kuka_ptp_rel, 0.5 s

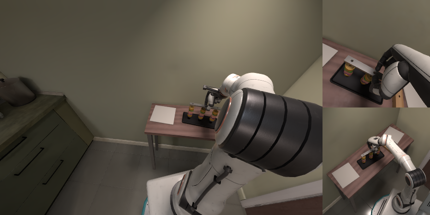R joints 42 -1 115 12 41 -37, 505 -293 157, 1 13 -99, 88 -47 -5, 7, tips 24 47 154, 26 85 156, 9 64 89, -14 61 80, -31 59 72. Torso joints 491. Base. Camera 22 138 683, 71 -15 -69, -21 -98 0

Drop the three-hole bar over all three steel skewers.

PTP_REL {A1 0.05, A2 1.09, A3 1.81, A4 2.61, A5 -3.11, A6 -1.29}
GRIP(0.0)
